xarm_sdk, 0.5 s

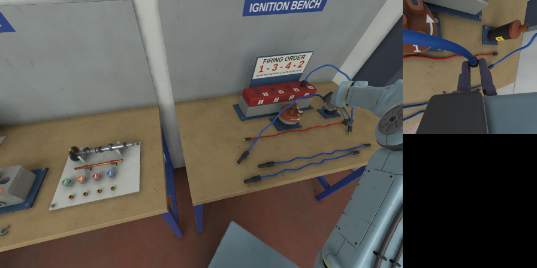R 785 80 163, 65 8 -75, 71 -43 57, 15. Base. Camera 4 228 630, 54 37 -76, 56 -83 0
arm.set_servo_cartesian([784.9, 80.0, 163.2, 143.0, -19.4, 72.9])
arm.set_gripper_position(179)
base.move(0.0, 0.0, 0.0)

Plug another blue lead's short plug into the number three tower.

arm.set_servo_cartesian([791.5, 147.4, 171.2, 163.5, -43.0, 46.1])
arm.set_gripper_position(0)
base.move(0.0, -0.1, 0.0)
